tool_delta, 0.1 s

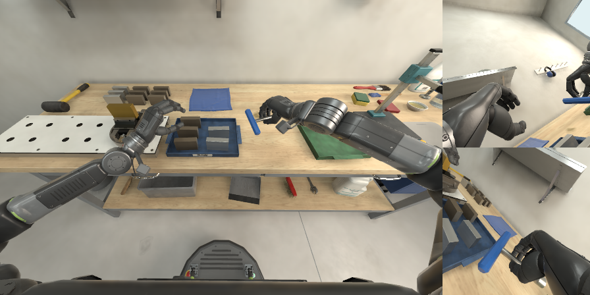R 166 358 451, -17 90 40, -41 -44 80, 8, tips 16 37 123, 20 60 125, 4 60 124, -12 58 121, -28 59 109. L -137 311 398, 65 36 67, -17 93 -33, 34, tips 15 -22 125, 21 -71 125, 4 -72 125, -12 -72 122, -28 -74 109. Camera 464, 0 76 65, 100 0 0

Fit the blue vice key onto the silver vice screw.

R510496486486501495492t501522490i500484494m500496498r500498499l500500500 L556504537507501528501t500500499i500500501l500500500
